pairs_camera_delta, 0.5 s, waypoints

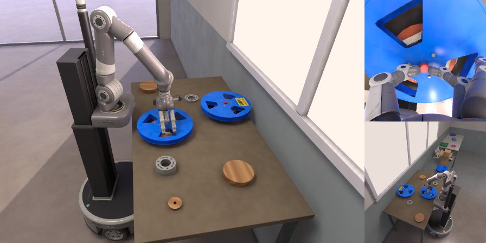R -100 -4 1469, -1 81 59, 23 57 -79, 16, tips 0 -23 157, 30 119 162, 0 16 160, -30 118 162. Base. Camera 937, 1 -81 -59

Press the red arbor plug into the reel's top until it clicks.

position x=-1 y=+10 z=+7 grip=-15 thumb thumb_x=+0 thumb_y=+8 thumb_z=-4 index index_x=+0 index_y=+6 index_z=-5 middle middle_x=+0 middle_y=-11 middle_z=-5 ring ring_x=+0 ring_y=+5 ring_z=-4 | base forward=+0 left=+0 turn_left=+0.0
